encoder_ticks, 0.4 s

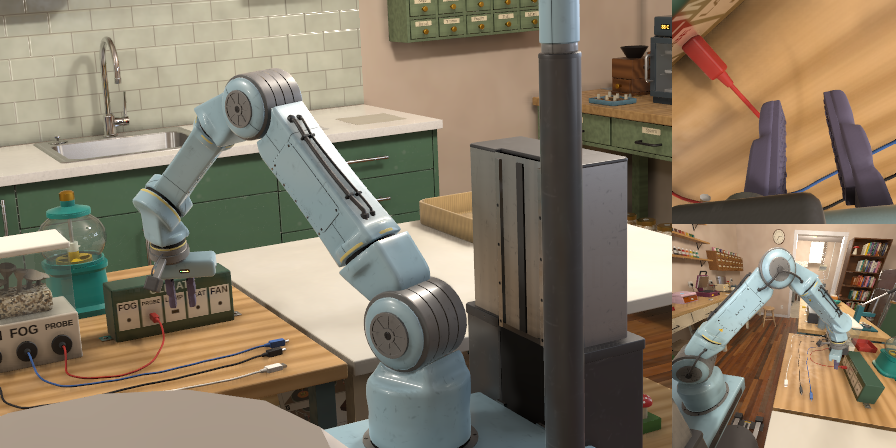R joints 66 37 -2 94 -26 48 43, 250 -544 81, -10 -21 -97, -91 41 0, 23. Torso joints 457. Camera 774 1333 653, -40 -89 -23, -90 42 -6
2801,2469,2026,3114,1757,2592,2541,23,457

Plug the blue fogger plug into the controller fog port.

2738,2438,1903,3210,1808,2595,2805,23,457
